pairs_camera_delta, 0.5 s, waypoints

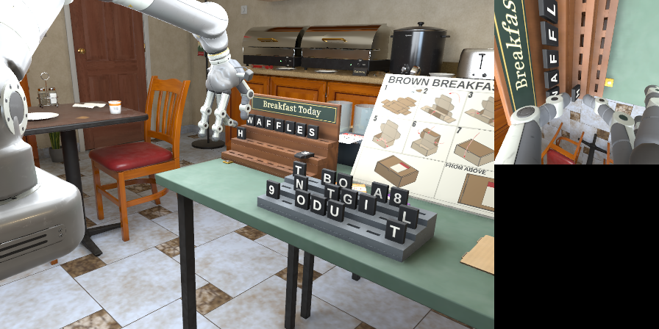R -26 -140 1177, 26 81 52, -67 54 -51, 22, tips 0 -23 176, 30 119 161, 0 22 178, -30 119 162. Base. Camera 340, 1 -96 -29

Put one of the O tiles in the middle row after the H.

position x=+96 y=+44 z=-168 rotation rx=-0.7 ry=-0.6 rz=+1.1 grip=+1 thumb thumb_x=+0 thumb_y=+0 thumb_z=+0 index index_x=+0 index_y=+7 index_z=-6 middle middle_x=+0 middle_y=+1 middle_z=+0 ring ring_x=+0 ring_y=+5 ring_z=-4
